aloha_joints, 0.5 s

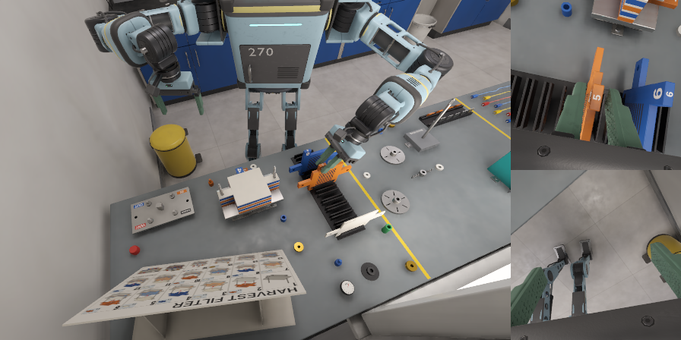R joints 117 61 -82 118 99 -100 58, 419 -290 240, 0 0 -100, 0 -100 0, 110. L joints 92 47 -74 100 87 -63 -19, 548 157 131, 21 -49 -84, -92 -39 0, 22. Torso joints 450. Base. Camera 986 -10 726, -57 -6 -82, -5 100 -4
[1.603, 0.824, -1.288, 1.740, 1.523, -1.093, -0.329, 0.20, 2.041, 1.071, -1.431, 2.064, 1.722, -1.744, 1.008, 1.00, 0.450, 0.000, 0.000, 0.000]

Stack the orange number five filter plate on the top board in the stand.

[1.603, 0.824, -1.288, 1.741, 1.523, -1.093, -0.328, 0.00, 2.041, 1.071, -1.431, 2.064, 1.722, -1.744, 1.008, 1.00, 0.450, 0.000, 0.000, 0.000]
